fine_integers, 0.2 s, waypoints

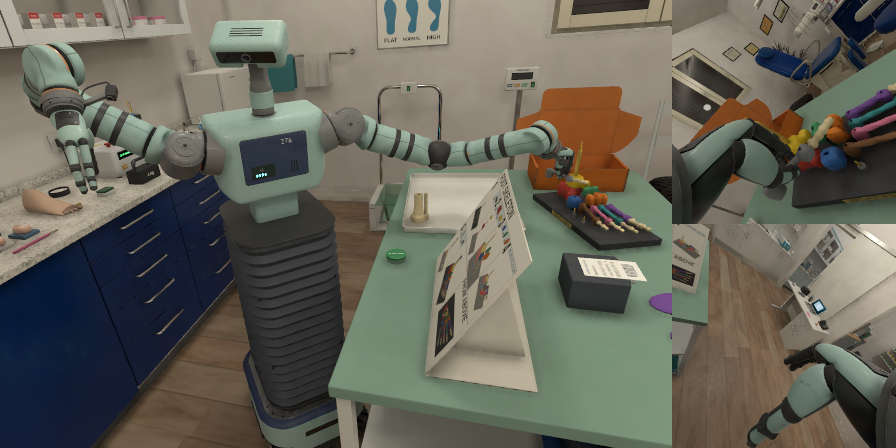R 392 -402 396, 0 0 -100, 100 0 0, 81, tips 13 -10 103, 18 89 104, 3 90 105. L 379 796 146, -14 28 -95, 9 -95 -30, 5, tips 14 -29 105, 18 -47 106, 4 -47 105. Base. Camera 1187 -272 600, -84 33 -44, 40 91 -8
39158,-40158,39636,-22200,-22190,-52,8060,1260,-1036,10329,1783,8899,10428,339,8962,10528,37902,79634,14580,-28350,-1585,1759,518,1353,-2944,10469,1804,-4703,10577,361,-4740,10540,0,0,0

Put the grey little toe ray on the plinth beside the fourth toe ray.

39180,-40142,39617,-22202,-22193,-32,8060,1258,-1031,10331,1785,8896,10429,337,8961,10529,37917,79631,14580,-28363,-1581,1762,0,1460,-4054,10139,1674,-3959,10297,393,-4418,10385,-3713,2364,-536
